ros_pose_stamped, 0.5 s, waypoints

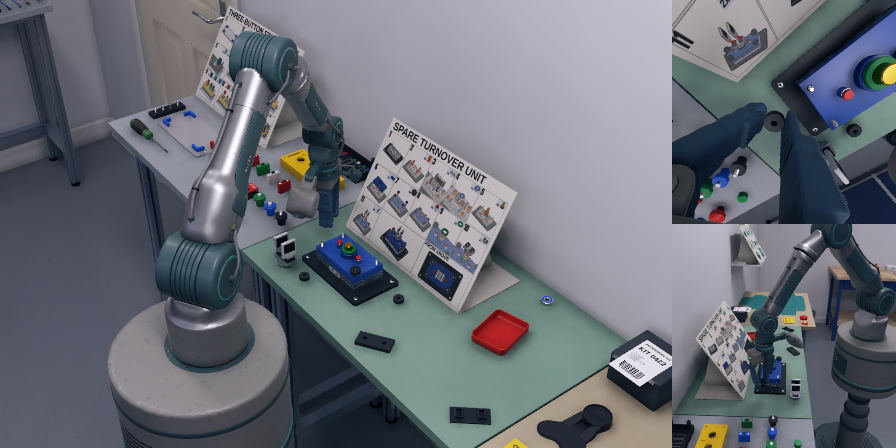R 550 179 934, -1 -1 -100, -92 -39 1, 23. Base. Camera -745 -1081 2218, 59 56 -58, 68 -74 -2
pose: {position: {x: 0.5504, y: 0.1787, z: 0.9345}, orientation: {x: 0.834, y: -0.552, z: 0.001, w: 0.008}}
gripper: {position: 0.0233}
base: {forward: 0.0000, left: 0.0000, turn_left: 0.000}

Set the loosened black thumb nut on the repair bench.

pose: {position: {x: 0.5523, y: 0.2085, z: 0.8739}, orientation: {x: 0.629, y: -0.778, z: 0.001, w: 0.005}}
gripper: {position: 0.0000}
base: {forward: 0.0000, left: -0.0001, turn_left: 0.000}
